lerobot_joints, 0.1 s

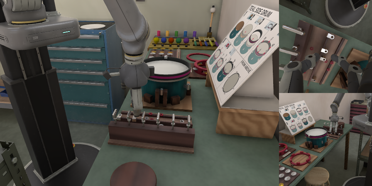R joints 6 46 21 114 -34 32 -116, 518 116 78, -6 5 -100, -77 63 7, 33, tips 0 -30 176, 30 125 157, 0 27 178, -30 124 157. Torso joints 891. Base. Camera 954 -342 468, -59 65 -47, 75 66 -2
{"j1.pos": 5.6, "j2.pos": 45.8, "j3.pos": 20.9, "j4.pos": 113.7, "j5.pos": -33.7, "j6.pos": 31.9, "j7.pos": -115.8, "grip.pos": 22, "thumb_x.pos": 0.0, "thumb_y.pos": -29.6, "thumb_z.pos": 175.8, "index_x.pos": 30.3, "index_y.pos": 124.9, "index_z.pos": 156.7, "middle_x.pos": 0.0, "middle_y.pos": 27.0, "middle_z.pos": 178.2, "ring_x.pos": -30.3, "ring_y.pos": 124.3, "ring_z.pos": 156.9, "t1.pos": 890.6, "forward.pos": 0.0, "left.pos": 0.0, "turn_left.pos": 0.0}

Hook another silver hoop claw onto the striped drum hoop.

{"j1.pos": 5.3, "j2.pos": 46.9, "j3.pos": 20.1, "j4.pos": 113.5, "j5.pos": -34.3, "j6.pos": 30.5, "j7.pos": -115.3, "grip.pos": 22, "thumb_x.pos": 0.0, "thumb_y.pos": -29.4, "thumb_z.pos": 175.9, "index_x.pos": 30.3, "index_y.pos": 124.7, "index_z.pos": 157.0, "middle_x.pos": 0.0, "middle_y.pos": 26.6, "middle_z.pos": 178.3, "ring_x.pos": -30.3, "ring_y.pos": 124.0, "ring_z.pos": 157.3, "t1.pos": 890.7, "forward.pos": -0.1, "left.pos": 0.0, "turn_left.pos": 0.0}
